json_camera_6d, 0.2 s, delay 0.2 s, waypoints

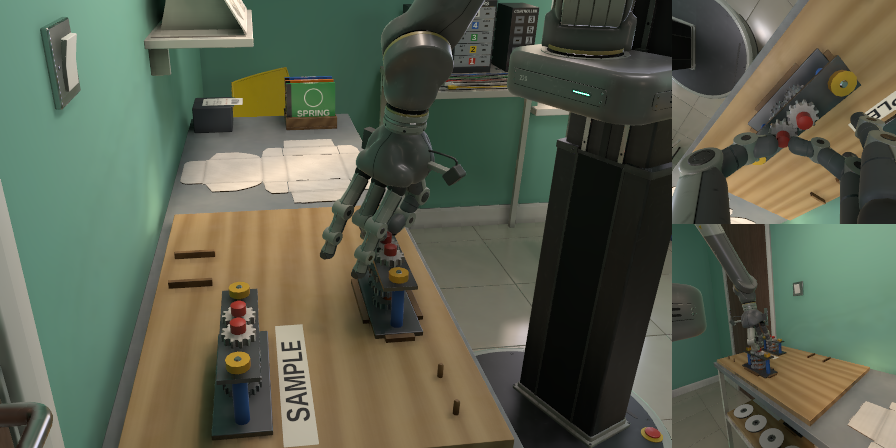R 76 16 968, -10 85 51, -68 31 -66, 11, tips 0 -19 158, 30 95 177, 0 15 160, -30 95 176. Base. Camera 555, 0 -90 -43
{"arm": {"position": [0.076, 0.016, 0.968], "rotation": [0.727, 0.414, -0.548, -0.679, 0.313, -0.664], "gripper": 0.011, "thumb": [0.000, -0.019, 0.158], "index": [0.030, 0.095, 0.177], "middle": [0.000, 0.015, 0.160], "ring": [-0.030, 0.095, 0.176]}, "base": [0.000, 0.000, 0.000]}

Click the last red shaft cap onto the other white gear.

{"arm": {"position": [0.076, 0.019, 0.970], "rotation": [0.728, 0.414, -0.546, -0.678, 0.321, -0.661], "gripper": 0.000, "thumb": [0.000, -0.006, 0.151], "index": [0.030, 0.096, 0.176], "middle": [0.000, -0.004, 0.149], "ring": [-0.030, 0.095, 0.176]}, "base": [0.000, 0.000, -0.001]}
